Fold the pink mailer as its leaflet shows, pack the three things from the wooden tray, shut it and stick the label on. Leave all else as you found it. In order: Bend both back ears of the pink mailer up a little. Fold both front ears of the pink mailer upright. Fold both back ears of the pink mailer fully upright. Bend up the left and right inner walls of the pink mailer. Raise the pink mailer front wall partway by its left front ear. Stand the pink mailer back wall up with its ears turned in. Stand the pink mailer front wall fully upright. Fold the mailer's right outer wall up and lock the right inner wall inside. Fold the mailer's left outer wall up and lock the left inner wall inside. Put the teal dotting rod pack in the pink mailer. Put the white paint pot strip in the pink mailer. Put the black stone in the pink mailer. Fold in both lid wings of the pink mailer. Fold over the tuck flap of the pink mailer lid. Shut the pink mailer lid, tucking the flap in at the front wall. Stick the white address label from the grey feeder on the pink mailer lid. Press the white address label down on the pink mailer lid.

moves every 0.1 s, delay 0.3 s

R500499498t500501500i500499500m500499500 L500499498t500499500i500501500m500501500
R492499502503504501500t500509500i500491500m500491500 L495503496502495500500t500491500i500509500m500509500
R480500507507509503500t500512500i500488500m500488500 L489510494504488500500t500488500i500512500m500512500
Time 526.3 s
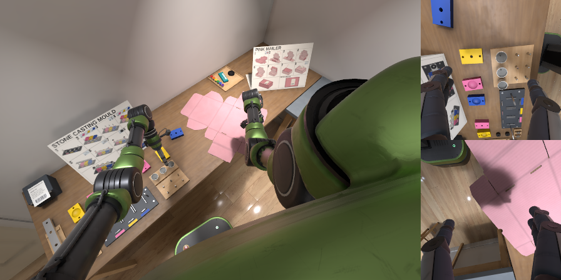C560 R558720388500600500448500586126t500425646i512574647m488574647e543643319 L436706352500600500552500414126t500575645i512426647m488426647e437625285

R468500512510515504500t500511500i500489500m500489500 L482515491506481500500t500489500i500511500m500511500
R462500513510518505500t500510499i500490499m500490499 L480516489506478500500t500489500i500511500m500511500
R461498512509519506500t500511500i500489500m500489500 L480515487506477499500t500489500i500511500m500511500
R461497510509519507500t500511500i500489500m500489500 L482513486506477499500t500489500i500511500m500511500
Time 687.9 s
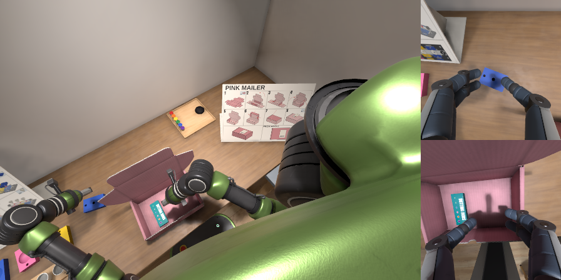C560 R471680294485598515584505554050t500466645i512532646m488533647e569650260 L372677290464588531580512558035t500527646i512475647m488475647e445655217

R550499545501499497500
R544500551504499493500
R537502556508499490500
R531503560513500488500
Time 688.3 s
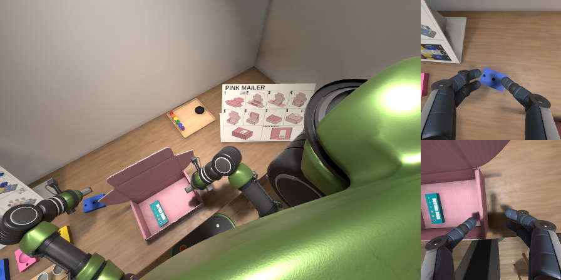C560 R491679305485598514584505555050t500466645i512533646m488533646e566646241 L372677290464588531580512558035t500527646i512475647m488475647e445655217

R517503561512500492500
R500503562507499500500
R481503560500498508500
R468503557495498514500
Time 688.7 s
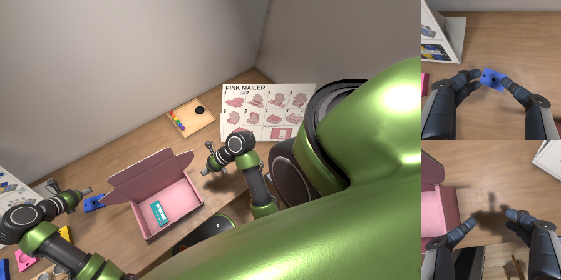C560 R505679323493597521583494555050t500466645i512533646m488533646e551650244 L372677290464588531580512558035t500527646i512475647m488475647e445655217

R460503555492498513500
R457503553491499507500
R456503552490499501500
R455503551489499498500
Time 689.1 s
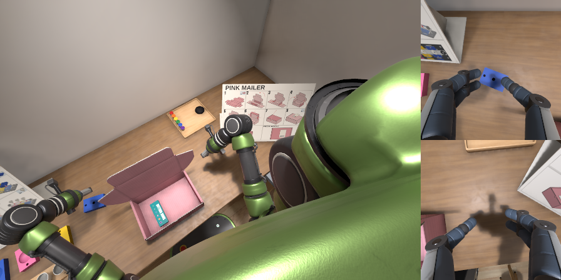C560 R501680344488596524582496556050t500466645i512533646m488533646e543654262 L372677290464588531580512558035t500527646i512475647m488475647e445655217

R455502551490499497500
R455502551493499498500
R456502551496500500500
R456503550
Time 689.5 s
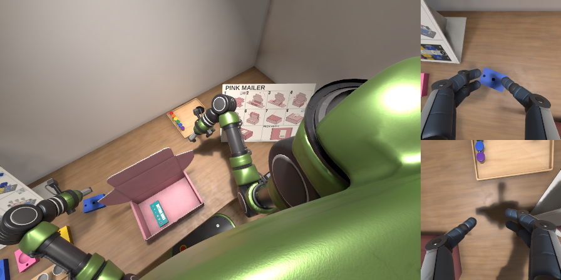C560 R486682362483598512582507557050t500466645i512533646m488533646e536654287 L372677290464588531580512558035t500527646i512475647m488475647e445655217

R457503550500500502500
R456504550500499502500
R460511546
R466524539
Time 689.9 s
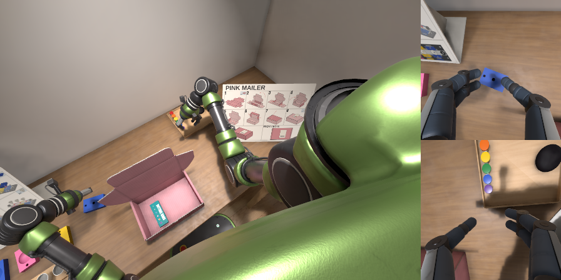C560 R471683380484599504581510557050t500466645i512533646m488533646e526647309 L373677290464588531580512558035t500527646i512475647m488475647e446655216

R477528526501500501500
R489520514
hold
hold
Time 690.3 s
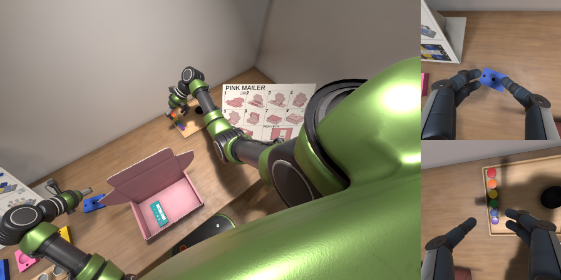C560 R457687396483598503581512558050t500466645i512533646m488533646e517636325 L373677290464588531580512558035t500527646i512475647m488475647e446655216

hold
hold
R500504499t500504500i500495500m500495500
R500508500
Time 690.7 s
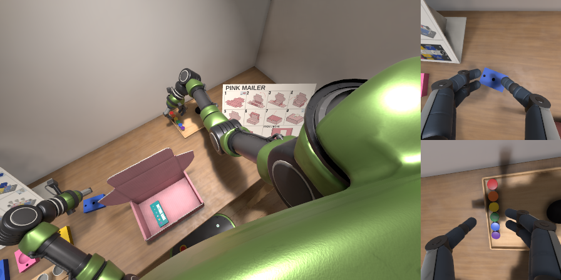C560 R454692399482598504581512558050t500466645i512533646m488533646e514632329 L373677289464588531580512558035t500527646i512475647m488475647e446655216

R500512500t500504500
R501513500t500504500i500496500m500495500
R501517499t500502500i500498500m500498500
R501520499t500505499i500496499m500496499
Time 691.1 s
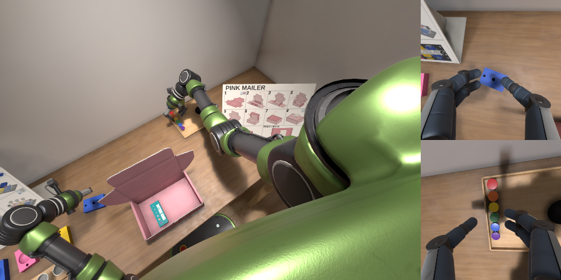C560 R454693399482598504581512558045t500468645i512530646m488531647e514632329 L373677290464588531580512558035t500527646i512475647m488475647e446655216

R501519499t500501500i500499500m500499500
R501516499t500504499i500497499m500497499
R501511499t500500501i500500501m500500501
R501508499t500503500i500497500m500497500
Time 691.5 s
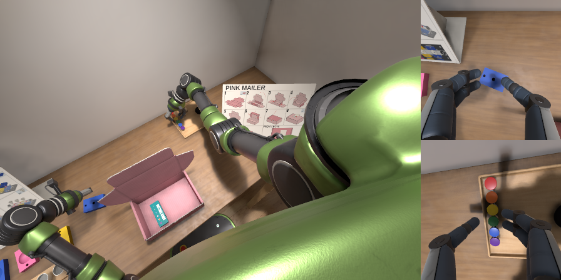C560 R454699400482598504581512558038t500472645i512526646m488527646e514631330 L373677290464588531580512558035t500527646i512475647m488475647e446655216

Rt500499501i500501501m500501501
hold
R500500499
hold
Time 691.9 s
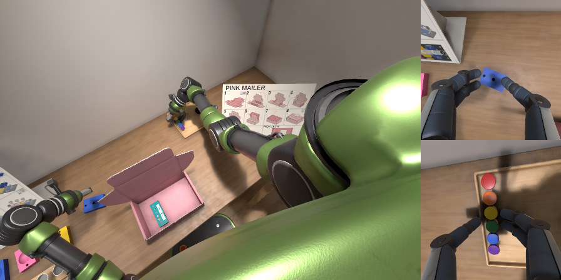C560 R454704400482598504581512558034t500474645i512525646m488525646e513630331 L373677290464588531580512558035t500527646i512475647m488475647e446655216

Rm500502500
Rt500504500i500495500m500497500
Rt500505500m500496500
Rt500505500i500495500
Rt500505500i500494500m500496500
Rt500505500i500495500m500496500
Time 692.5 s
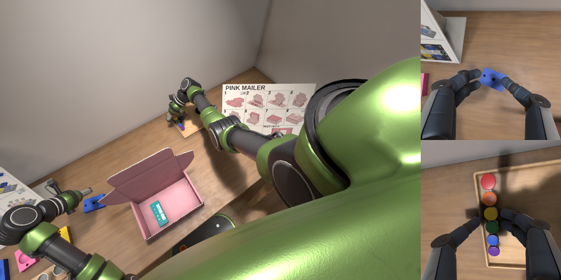C560 R454705400483598504581512558034t500474646i512525647m488525646e513630332 L373677290464588531580512558035t500527646i512475647m488475647e446655216

Rt500505500i500494500m500496500
Rt500506500i500494500m500496501
Rt500501499i500499499m500496500
Rt500500499i500500499m500498500
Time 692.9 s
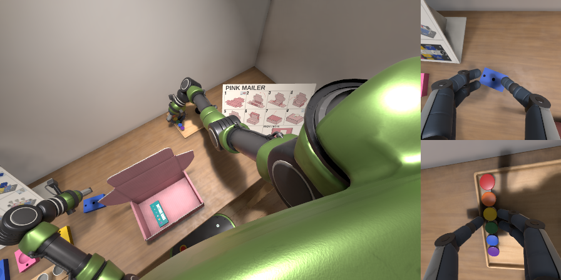C560 R453705400482598504581512558023t500479646i512518647m488520646e513630332 L373677290464588531580512558035t500527646i512475647m488475647e446655216

Rt500505498i500495498m500498499
Rt500509497i500493498m500496498
Rt500512497i500491498m500494498
hold
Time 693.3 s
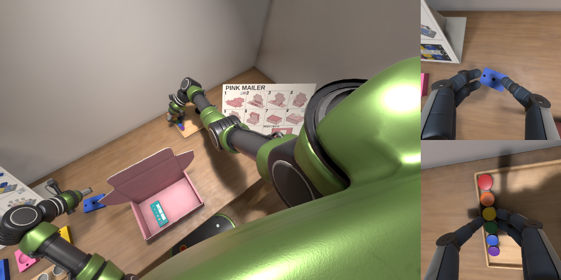C560 R453704400482598504581512558021t500480646i512517647m488517647e513630332 L373677290464588531580512558035t500527646i512475647m488475647e446655217

Rt500510497
Rm500494498
Ri500492497
hold
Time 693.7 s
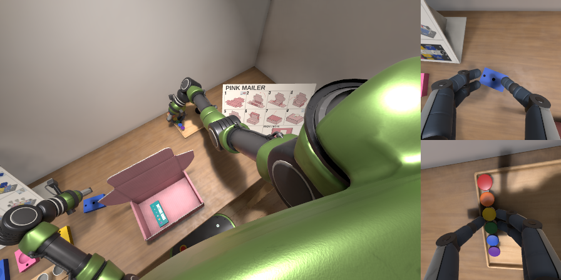C560 R453704400482598504581512558018t500481645i512516647m488517646e513630332 L373677290464588531580512558035t500527646i512475647m488475647e446655216

hold
R502498499
R502496499
R501492499
R500486500
R500468499
R503451496500501500500
R512445485500502499500
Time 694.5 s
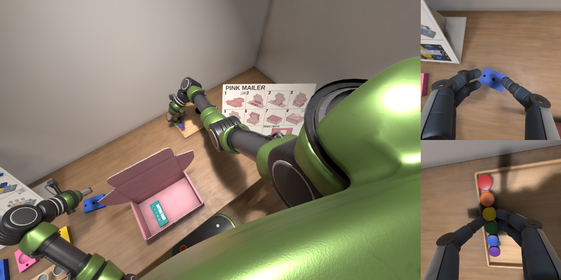C560 R454704399482598504581512558018t500481645i512516647m488517646e514630331 L373677290464588531580512558035t500527646i512475647m488475647e446655216

R524453472500504499500
R535469459500506498500
R542483452500507498500
R545492448500507498500
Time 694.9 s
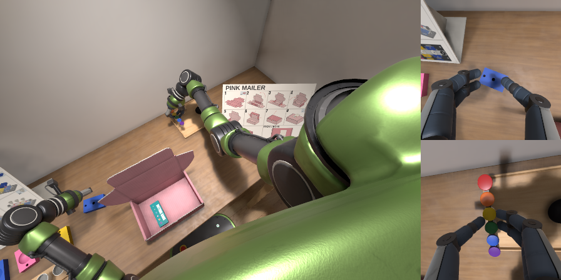C560 R455690398483598505581512557018t500481645i512516647m488517646e515634327 L373677289464588531580512558035t500527646i512475647m488475647e446655216

R545496446500508498500
R545497446500508498500
R545497446499508498500
R546497446499508498500
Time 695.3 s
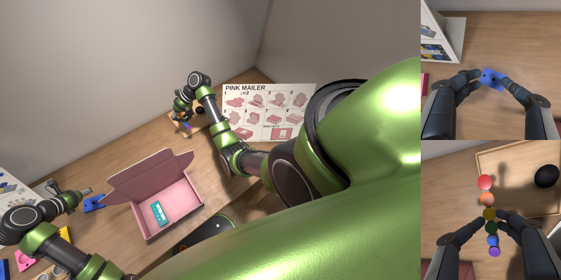C560 R467682384485599507585510551018t500481645i512516647m488517646e524646311 L373677290464588531580512558035t500527646i512475647m488475647e446655216

R546497447500508499500
R546497447500509499500
R545497447500509499500
R544497446499509499500
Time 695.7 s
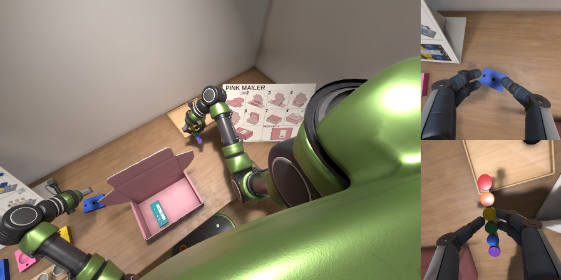C560 R483681366488599508590508543018t500481645i512516647m488517646e534653292 L373677290464588531580512558035t500527646i512475647m488475647e446655217

R542497446498508497500
R533497443497508492500
R521497440495508488500
R502497438495508493500
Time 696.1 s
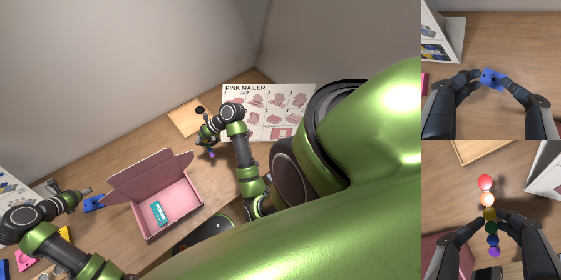C560 R498680348489599510594507533018t500481645i512516647m488517646e541655270 L372677290464588531580512558035t500527646i512475647m488475647e445655217

R485497439495509501500
R472497441496509506500
R464498444498508506500
R457499451501507505500
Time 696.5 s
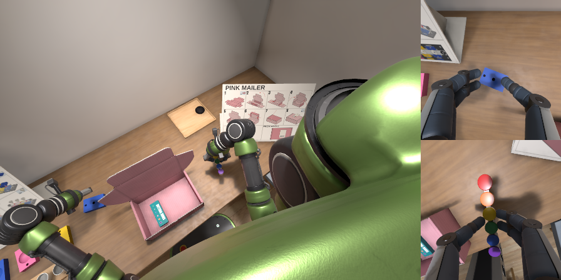C560 R506679328499600506597499523018t500481645i512516647m488517646e547652251 L372677290464588531580512558035t500527646i512475647m488475647e445655217

R452501458505507505500
R446502466507507506500
R441502470508506507500
R437503473506505506500
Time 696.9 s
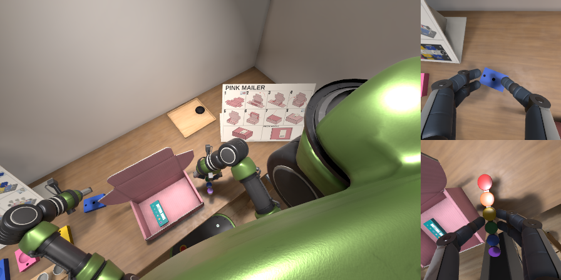C560 R495679309495600504599505513018t500481645i512516647m488517647e563647241 L372677290464588531580512558035t500527646i512475647m488475647e445655217

R435506474504503505500
R443519478504502504500
R454535482504501504500
R472551488502500502500m500493497
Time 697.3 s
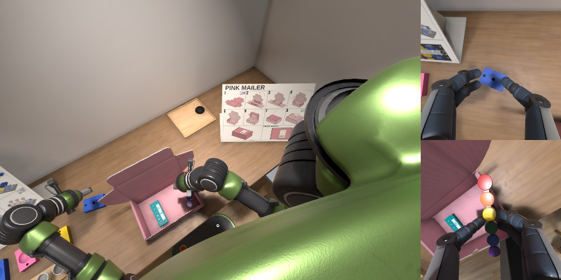C560 R476679299490599512599510506018t500481645i512516647m488517647e575647258 L372677290464588531580512558035t500527646i512475647m488475647e445655217

R486560494498500500500
R497552498496500499500
R501535500
R501517500
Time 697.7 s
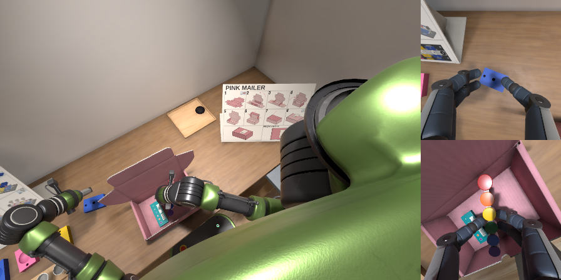C560 R459689292486598517599513505018t500481645i512516647m488517646e568651269 L373677290464588531580512558035t500527646i512475647m488475647e446655217

R501509500
hold
R501502499
hold
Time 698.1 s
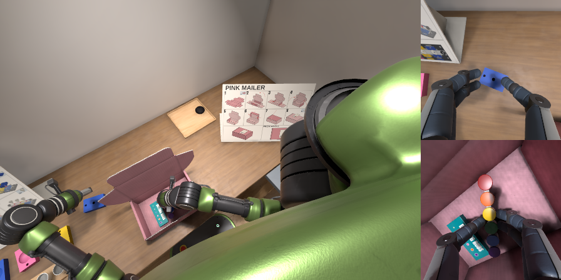C560 R458704292488598513599512504018t500481645i512516647m488517646e567651269 L372677290464588531580512558035t500527646i512475647m488475647e445655217

hold
hold
Rt500505499i500495499m500496499
Rt500501500i500499500m500499500
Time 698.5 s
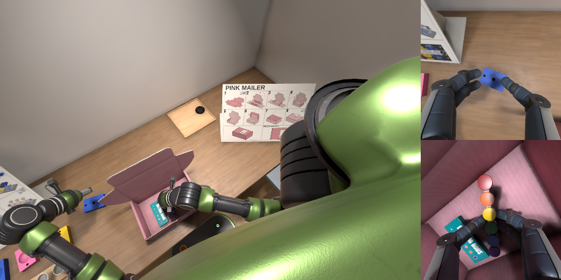C560 R458705292487598513599512505018t500481645i512516647m488517646e567651269 L372677290464588531580512558035t500527646i512475647m488475647e445655217

Rt500499500i500501500m500501500
Rt500498500i500503500m500503500
Rt500497500i500504500m500504500
Rt500494500i500508500m500506500
hold
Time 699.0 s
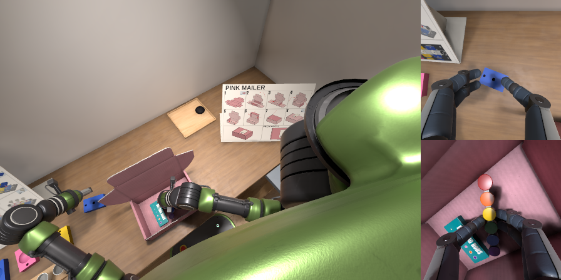C560 R458705292487598513599512505020t500480646i512517647m488518647e567651269 L372677290464588531580512558035t500527646i512475647m488475647e445655217

Rt500497500i500504499
hold
hold
R500491499501500500500
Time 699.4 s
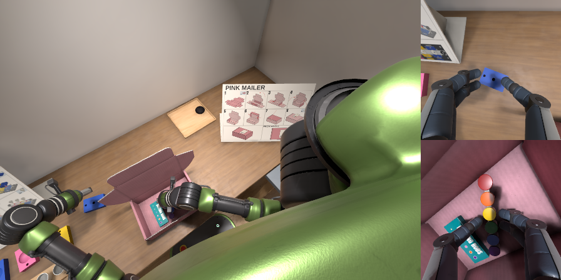C560 R458705292487598513599512505031t500475646i512523647m488523647e567651269 L372677290464588531580512558035t500527646i512475647m488475647e445655217

R500470499504500501500
R503449500504500502500
R511439503501500501500
R524443508498501499500
R540458514497502498500
